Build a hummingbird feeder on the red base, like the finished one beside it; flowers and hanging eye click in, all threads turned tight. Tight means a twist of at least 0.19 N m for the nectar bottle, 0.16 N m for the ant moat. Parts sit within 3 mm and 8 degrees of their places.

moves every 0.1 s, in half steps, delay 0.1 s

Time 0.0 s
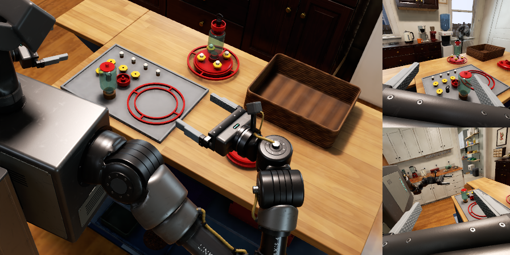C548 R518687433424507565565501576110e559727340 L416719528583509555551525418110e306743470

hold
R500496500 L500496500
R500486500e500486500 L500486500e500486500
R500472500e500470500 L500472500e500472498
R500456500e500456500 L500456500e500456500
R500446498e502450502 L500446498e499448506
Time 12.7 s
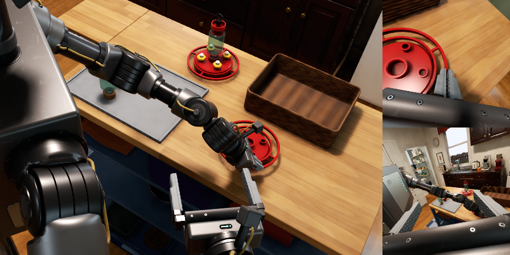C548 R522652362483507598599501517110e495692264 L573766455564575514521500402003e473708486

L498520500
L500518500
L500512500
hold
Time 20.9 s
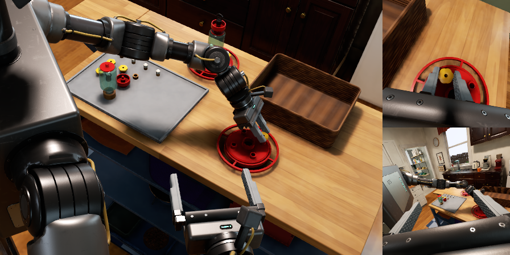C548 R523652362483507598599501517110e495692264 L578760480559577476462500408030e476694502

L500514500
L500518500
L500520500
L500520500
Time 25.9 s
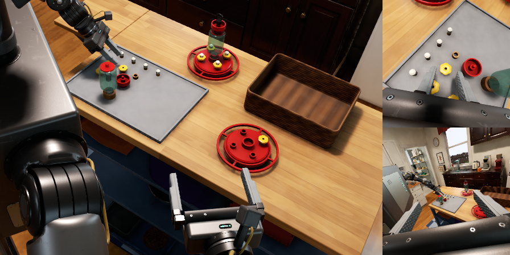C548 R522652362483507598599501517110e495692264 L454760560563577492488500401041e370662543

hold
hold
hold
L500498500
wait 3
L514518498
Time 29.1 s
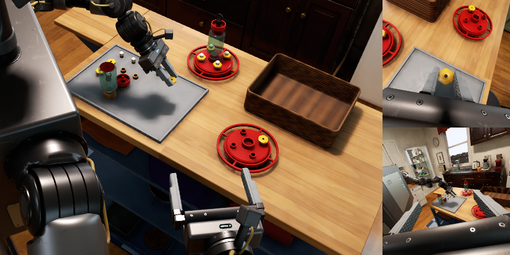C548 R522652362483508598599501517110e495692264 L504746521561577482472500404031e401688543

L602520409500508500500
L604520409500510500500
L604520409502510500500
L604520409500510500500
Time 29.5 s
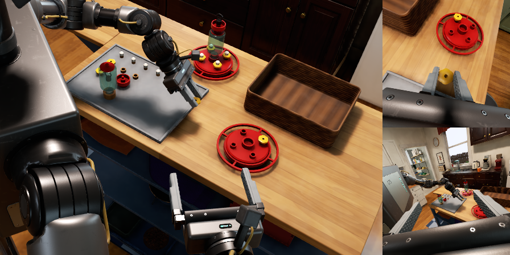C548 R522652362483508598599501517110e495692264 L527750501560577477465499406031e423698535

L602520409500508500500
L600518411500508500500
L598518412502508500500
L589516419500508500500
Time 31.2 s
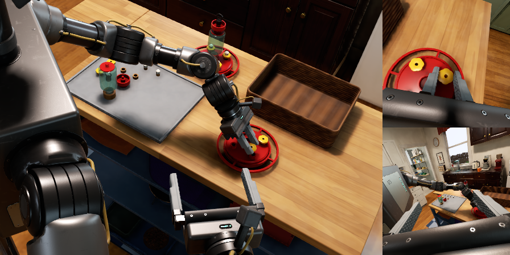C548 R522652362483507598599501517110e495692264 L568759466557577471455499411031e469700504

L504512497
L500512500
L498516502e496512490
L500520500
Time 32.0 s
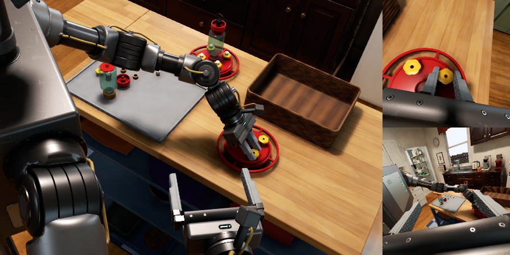C548 R522651362483507598599501517110e495692264 L570764465557577471455500411031e470702500

hold
hold
hold
L498510500
L498502500500500502510
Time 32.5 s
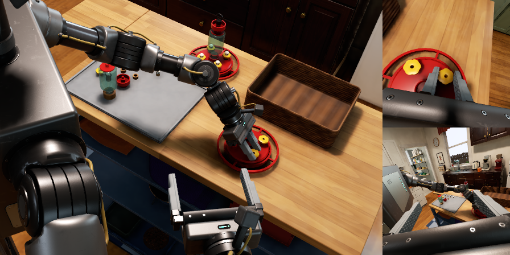C548 R522652362483507598599501517110e495692264 L570764465558576471455500411031e470702500

L498500500500500502507
hold
hold
L498492500
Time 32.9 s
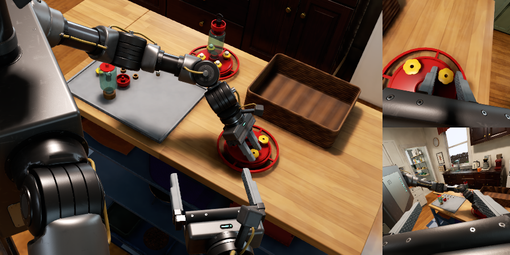C548 R523652362483507598599501517110e495692264 L570764465557577471455500411038e470702501

L496472503
L490452512
L462450539
L429462569500498500500
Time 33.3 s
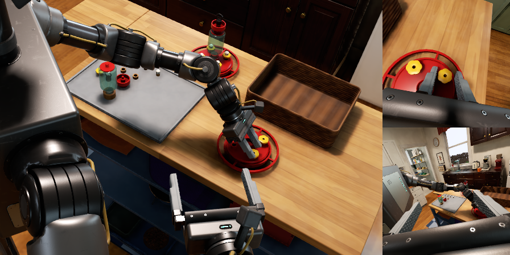C548 R522652362483507598599501517110e495692264 L569760466557577471455500411038e469701503

L404472592
L397474597500498500500
L396476599500498502500
L397476597500496502500e395490573
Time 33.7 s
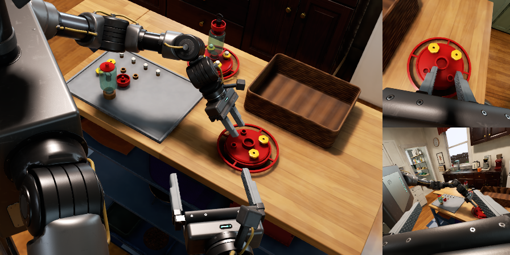C548 R522652362483507598598501517110e495692264 L554753481558577473457500410038e454701519

L397476597e392486566
L395476597498498500500
L394476600498498500500
L396476599500498500503
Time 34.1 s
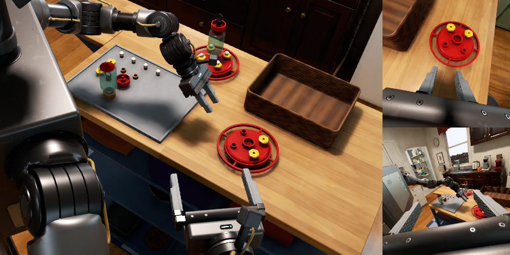C548 R523652362483507598599501517110e495692264 L534748500558577474459500409038e434698532

L398474601500496500500
L399476597
L397478595
L395480594500498502500
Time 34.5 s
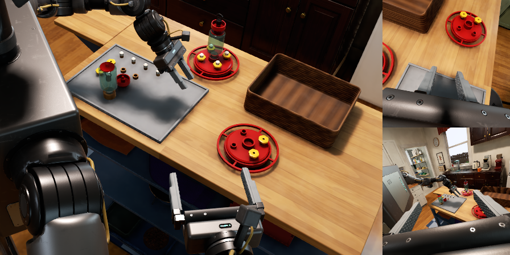C548 R522652362483507598599501517110e495692264 L514743519559577475461500408041e412690542

L388488591500496502500
L385496583500496500500
L377510576500496500500
L374518567
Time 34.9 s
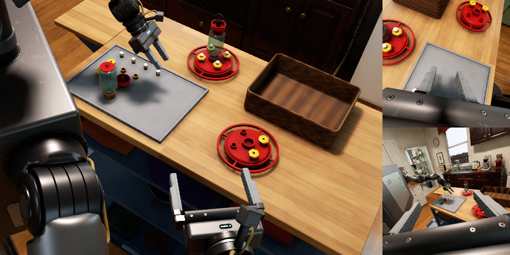C548 R522652362483507598599501517110e495692264 L493741537559577477463500407041e391678546

L372530555500496500500
L370540547
L370550537500496500500
L371554531
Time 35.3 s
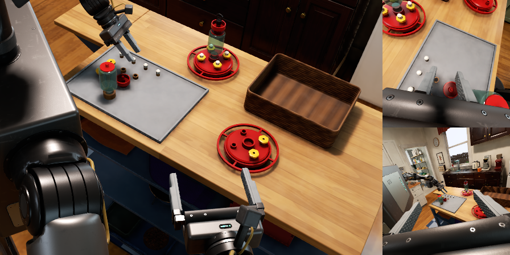C548 R522652362483507598599501517110e495692264 L468746548559577478465500406041e374663545

L381554525500498500500
L390550523500498500500
L414540517
L433530514500498502500
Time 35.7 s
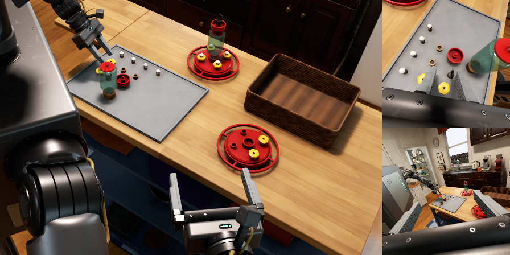C548 R522652362483507598599501517110e495692264 L445756554560577479466500406041e368654544

L463518509
hold
hold
hold
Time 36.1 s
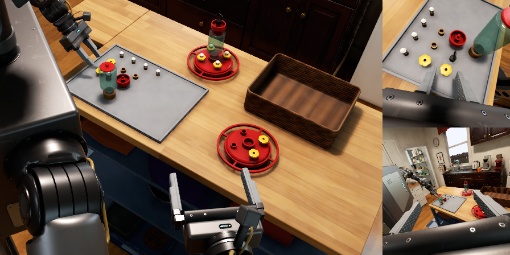C548 R522652362483507598599501517110e495692264 L435760556559578479467500406041e367652543

hold
hold
L511516494
L523532490
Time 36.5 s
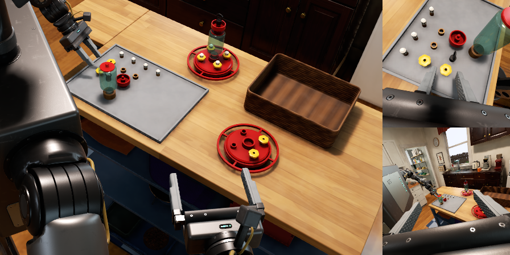C548 R522652362483507598599501517110e495692264 L436760556559578479467500406041e367653543

L529544489500498498500
L523540492
L513532494
L508522497500500500460
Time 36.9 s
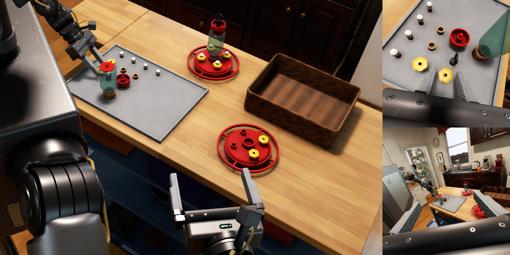C548 R522652362483508598599501517110e495692264 L440768554560577479468500405041e367661543

hold
L500504498
hold
L498496500
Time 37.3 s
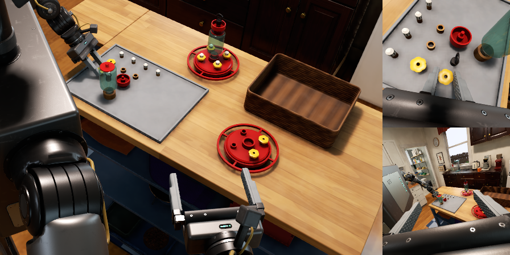C548 R522652362483507598599501517110e495692264 L441770553560577479468500405030e368665542

L500476500
L506450501
L527426501500502500500
L551412503500504500500
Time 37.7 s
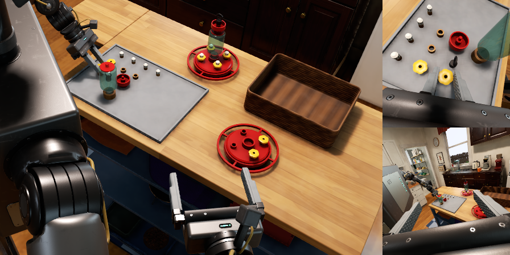C548 R522652362483508598599501517110e495692264 L441764554560578480468500405030e368661543

L575406499500504500500
L592410494500504500500
L607432475500504500500
L617456459500506500500
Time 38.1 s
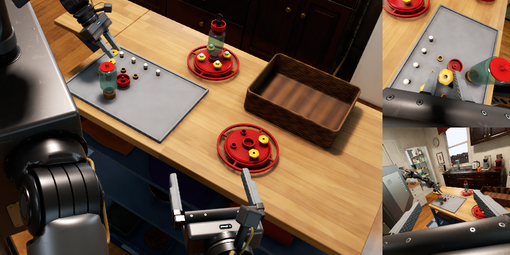C548 R522652362483507598599501517110e495692264 L456747553559578478465500406030e369654544

L620482444500506500500
L619496437500506500500
L618510431
L617516427500504500500
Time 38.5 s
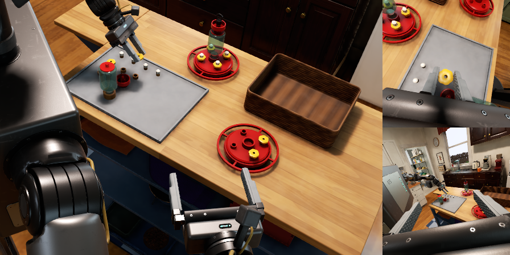C548 R522652362483508598599501517110e495692264 L479743542558578476462500408030e378669545

L615520427500504500500
L613520427500504500500
L613522427500504500500
L613520427500504500500
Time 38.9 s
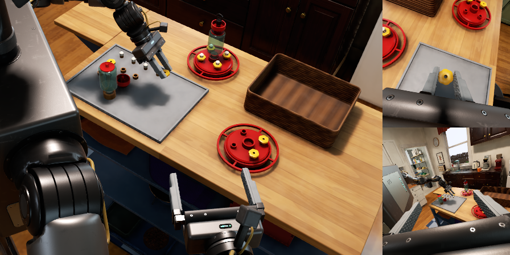C548 R522652362483508598599501517110e495692264 L501747528558578474459500409030e398686543

L613520427500504500500
L613520427500504500500
L613520427502504500500
L613520427502504500500
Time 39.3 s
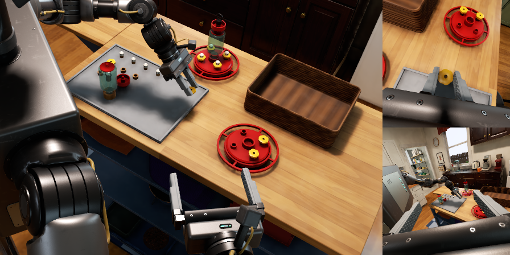C548 R522652362483508598599501517110e495692264 L523751514557578472457499410030e420695538

L611520428500504500500
L608520430500504500500
L598518436
L584514447502502500500
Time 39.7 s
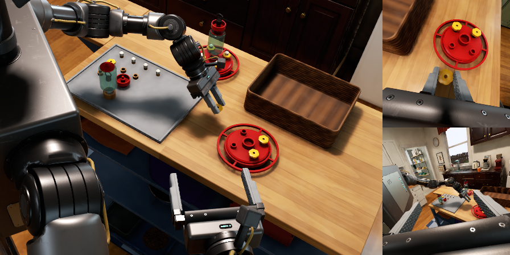C548 R522652362483508598599501517110e495692264 L545755500556578470454499411030e443699528

L564510458
L546506472
L524506484500500498500
hold
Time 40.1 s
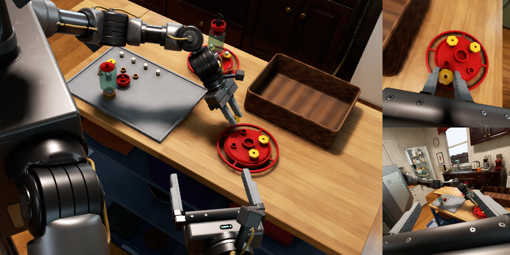C548 R522652362483507598599501517110e495692264 L557757492555578471453500412030e456698519

L500500500
hold
hold
L513504494
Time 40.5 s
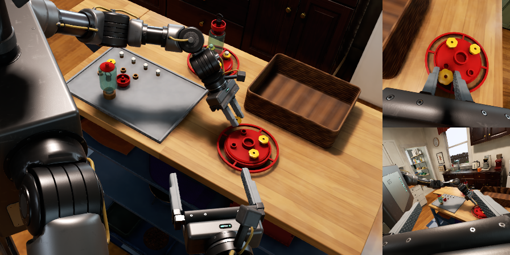C548 R522652362483507598599501517110e495692264 L557757492556577470453500412030e457698518

L524508488
L531512482500502502500
L529512483
L522512488
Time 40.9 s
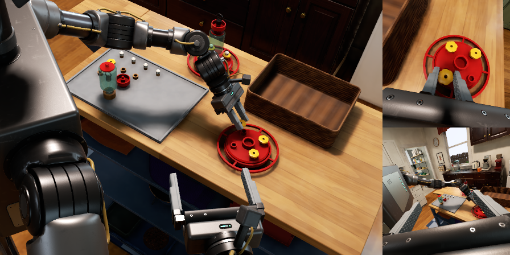C548 R522652362483507598599501517110e495692264 L562759490555578470452500412030e461698515

L513510494
L504512497
L500514500
L498518500
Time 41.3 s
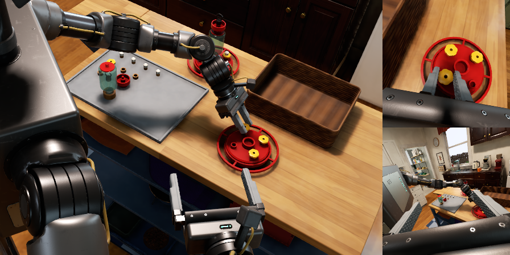C548 R522652362483507598599501517110e495692264 L564761488555578470452500412030e465697512

L500520500
L500522500
L500520500
hold
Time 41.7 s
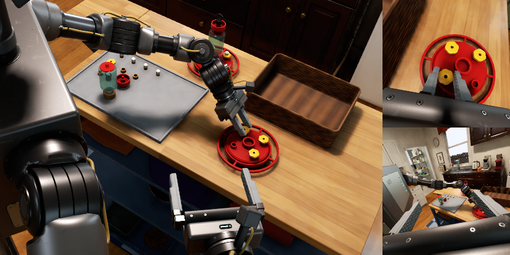C548 R522652362483507598599501517110e495692264 L564764488556577470452500412030e465698511

hold
hold
L498510500
L498502500500500502510
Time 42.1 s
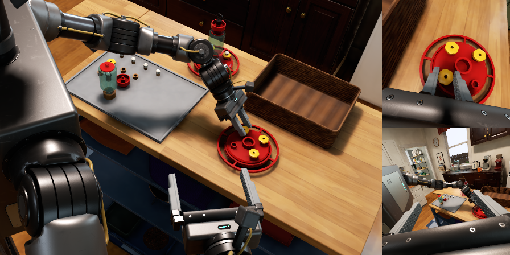C548 R522652362483507598599501517110e495692264 L564764488556577470452500412030e465698511

L498500500500500502508
hold
hold
L500492500
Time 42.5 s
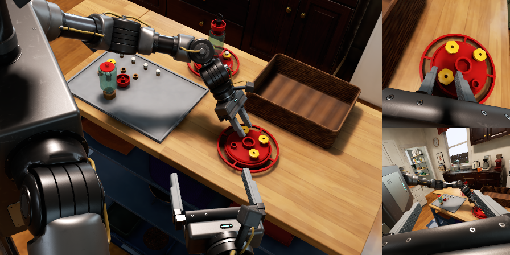C548 R523652362483507598599501517110e495692264 L564764489555578470452500412038e465698511

L496472503500498500500
L488452510500496500500
L457452534500486500500
L423464558500478500500e407522561
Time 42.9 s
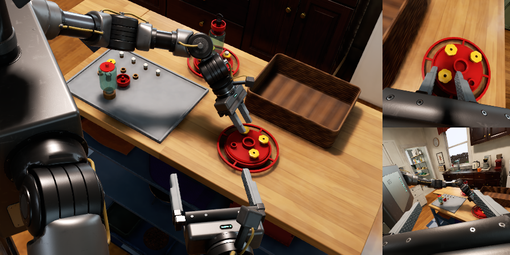C548 R523652362483507598599501517110e495692264 L563758490556578471454500411038e464697514

L394476577500470500500
L385480585500468500500
L381482588500466500500
L385482583498466500500
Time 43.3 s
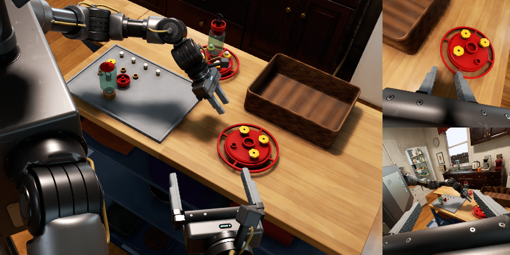C548 R522651362483507598598501517110e495692264 L543753504561578483473500404038e443701526

L387482583498466500500
L385480585500466500500
L383480585500466500500
L381480586500466500503
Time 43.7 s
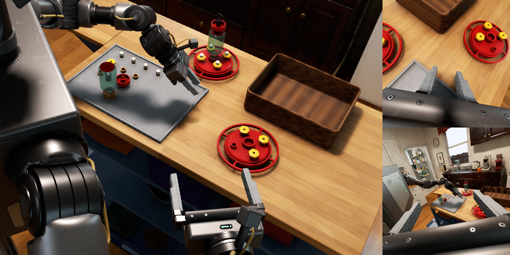C548 R522652362483507598599501517110e495692264 L521749521563578497495500400038e419699536

L383482585500466500500
L385482585500468500500
L383480585500466500500
L383480585500466500500
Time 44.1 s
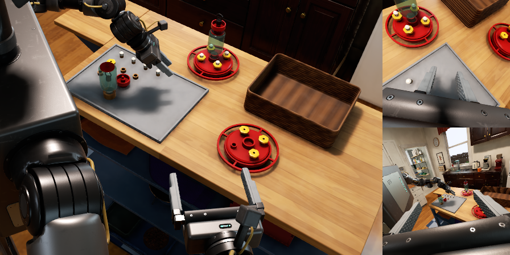C548 R522652362483507598599501517110e495692264 L498746537562578511518500402041e396689541

L381480586500466500500
L383482583500466500500
L380486582500464500500
L380496578500464500500
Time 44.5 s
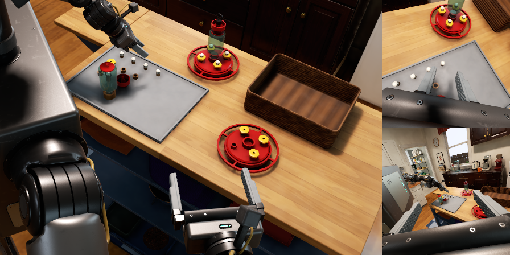C548 R522652362483507598599501517110e495692264 L475742554558577525540500408041e376671544

L384514567500462500500
L389532552500460500500
L406558529500460500500
L426574509500464500500
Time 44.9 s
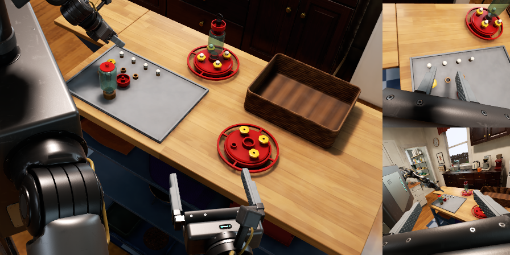C548 R522652362483507598599501517110e495692264 L453745565550578539562499422041e368652544

L452578490500470500500
L471568485502478502500
L487542486502488502500
L497516492
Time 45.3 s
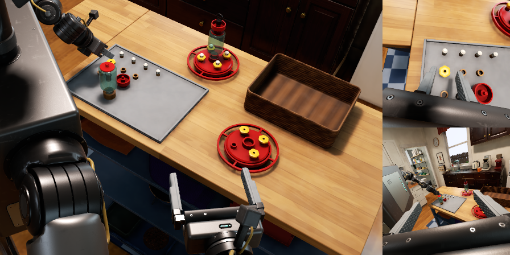C548 R522652362483508598599501517110e495692264 L445758565542578547575499434041e367660543

hold
hold
hold
L508516509
L515534518
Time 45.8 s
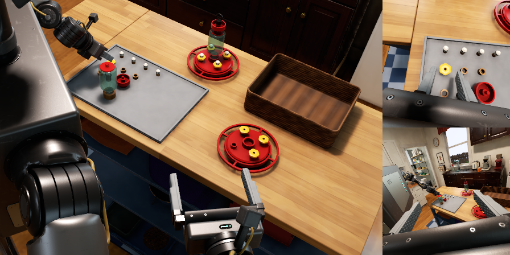C548 R522652362483507598599501517110e495692264 L444760564541577548576500435041e367662542

L520544523
L518540521
L510532512
L505522503500500500460
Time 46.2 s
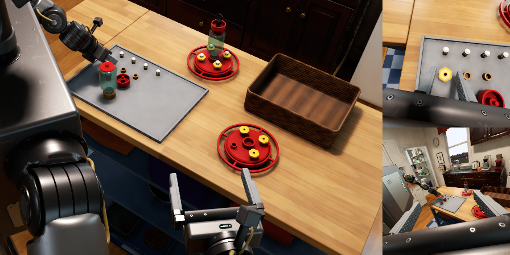C548 R522652362483508598599501517110e495692264 L447767567541577548576500435041e368671541

L502510500
L500502500
hold
L500496502
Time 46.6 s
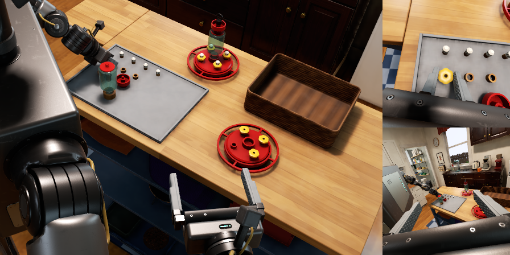C548 R522652362483507598599501517110e495692264 L448770568541577548576500435030e368674540

L503474504
L510450510
L534444535500504500500
L566454551498506500500
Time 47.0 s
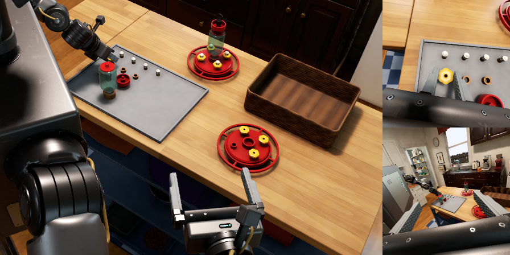C548 R522652362483508598599501517110e495692264 L449765569541577548576500435030e368670541

L598468528498510500500
L617480482500512500500
L616488433500514500500
L607492406500512500500
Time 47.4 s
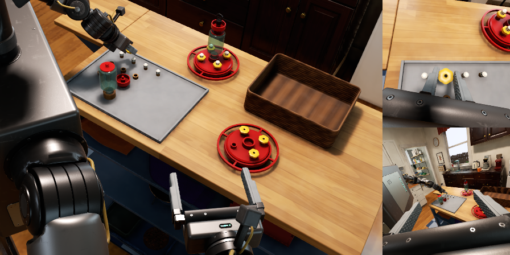C548 R522652362483508598599501517110e495692264 L468758572544578545571500430030e375676542

L596494390500510500500
L592498385500510500500
L590500385500510500500
L592502387500512500500
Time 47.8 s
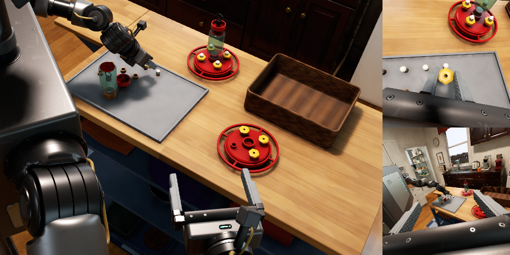C548 R522652362483507598599501517110e495692264 L487757551547578541566500425030e388691539

L590502387500510500500
L590500387500510500500
L590498385500510500500
L590500385500510500500
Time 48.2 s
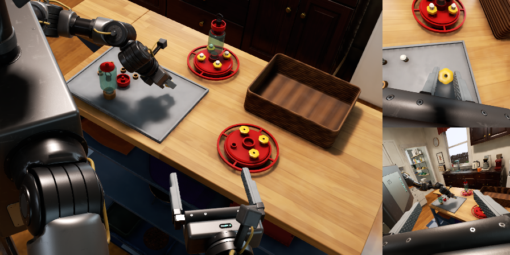C548 R522652362483508598599501517110e495692264 L504757529550578538560500420030e406704533

L590500385500510500500
L590500387500510500500
L590500387498510500500
L592500385498510500500
